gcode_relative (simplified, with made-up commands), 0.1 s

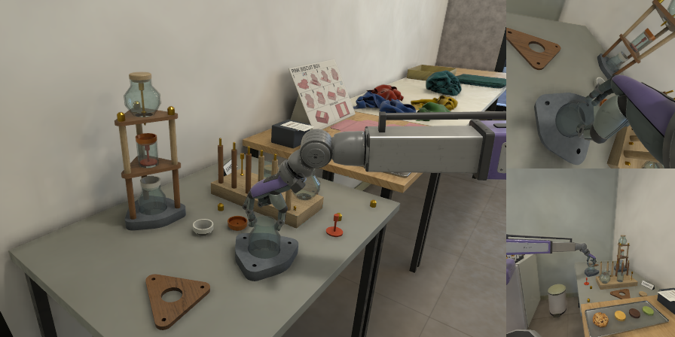R 811 123 102, -2 -2 -100, 100 0 -2, 47, tips 15 14 122, 24 76 123, 6 76 123, -8 29 64, -17 31 57. Base. Camera 558 880 587, 32 -86 -40, -93 -36 2

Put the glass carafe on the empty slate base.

G91 G1 X0.3 Y0.0 Z-0.2 A0.0 B0.0 C0.0 S49.0
M100 (ring) -0.8 -0.3 1.0
